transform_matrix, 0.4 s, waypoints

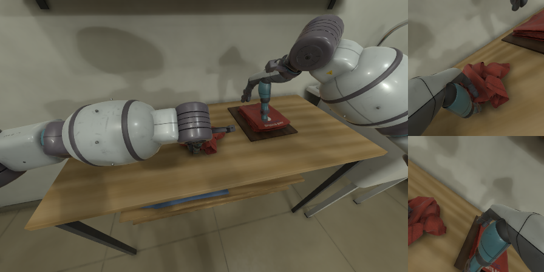R 654 -339 159, 0 0 -100, 100 0 0, 119, tips 21 -14 152, 30 130 154, 6 130 155. L 622 -89 26, 2 0 -100, -100 0 -2, 7, tips 22 -49 154, 30 -89 154, 6 -64 155. Base. Camera 256 -22 438, 71 -20 -68, -27 -96 0
right matrix: 0.000 1.000 0.001 0.654 1.000 0.000 0.000 -0.339 0.000 0.001 -1.000 0.159; gripper: 0.119; thumb: 0.021 -0.014 0.152; index: 0.030 0.130 0.154; middle: 0.006 0.130 0.155
left matrix: -0.005 -1.000 0.022 0.622 -1.000 0.005 -0.004 -0.089 0.004 -0.022 -1.000 0.026; gripper: 0.007; thumb: 0.022 -0.049 0.154; index: 0.030 -0.089 0.154; middle: 0.006 -0.064 0.155
base: 0.000 0.000 0.000

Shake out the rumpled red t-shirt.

right matrix: 0.000 1.000 0.000 0.654 1.000 0.000 0.000 -0.339 0.000 0.000 -1.000 0.159
left matrix: -0.005 -1.000 0.010 0.622 -1.000 0.005 0.001 -0.089 -0.001 -0.010 -1.000 0.021; gripper: 0.000; thumb: 0.024 -0.069 0.147; index: 0.030 -0.078 0.152; middle: 0.006 -0.057 0.152
